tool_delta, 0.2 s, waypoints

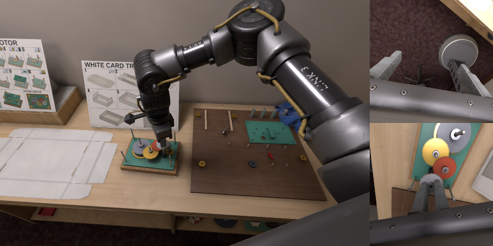R -81 515 372, 0 100 -1, -39 0 92, 13. L -510 341 23, 0 100 0, 96 0 29, 110. Base. Head -17 48. Camera 652, 0 75 67, 100 0 0

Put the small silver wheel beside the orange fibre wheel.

R500500504500500500487 L500500500 B500500500
